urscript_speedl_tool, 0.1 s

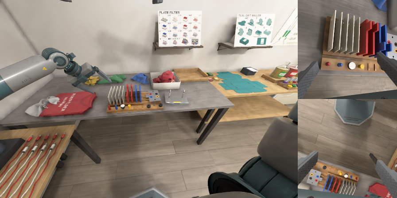R -51 -24 220, 0 100 0, -95 0 -31, 128. L -312 360 541, 28 84 47, 85 -44 28, 128. Base. Head -18 41. Camera 609, 0 66 75, 100 0 0

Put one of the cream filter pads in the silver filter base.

speedl(in_tool([0.000, -0.004, 0.000, 0.00, 0.00, 0.00]), a=5) # right
rq_move(0) # right
speedl(in_tool([0.057, 0.010, 0.003, 0.38, 0.23, 0.49]), a=5) # left
rq_move(0) # left
set_base([0.000, 0.000, 0.00])
set_head([0.00, 0.00])
